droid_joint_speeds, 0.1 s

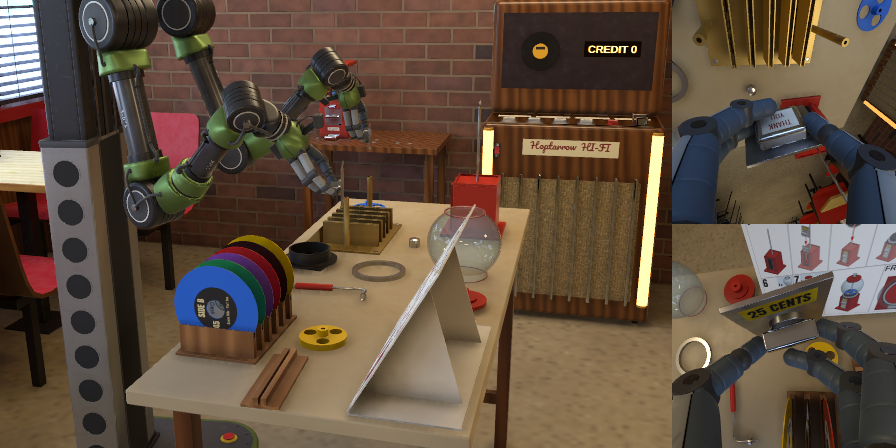R joints 28 4 132 60 -105 89, 521 -301 312, 63 3 -78, -10 -99 -12, 26, tips 0 -23 144, 12 35 147, -12 6 140. L joints -8 12 125 -60 -104 -124, 524 298 313, 25 27 -93, 16 94 32, 31, tips 0 25 145, 12 -15 144, -12 -31 147. Torso joints 688. Base. Camera 746 -1829 690, -13 95 -28, 99 13 -2

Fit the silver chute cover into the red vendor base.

[0.00, 0.00, 0.00, 0.00, 0.00, 0.00, 0.91, 0.000, 0.000, 0.000, 0.000, 0.000, 0.000, 0.000, 0.000, 0.000, 0.00, 0.00, 0.00, 0.00, 0.00, 0.00, 0.87, 0.000, 0.000, 0.000, 0.000, 0.000, 0.000, 0.000, 0.000, 0.000, 0.000, 0.102, 0.286, 0.11]
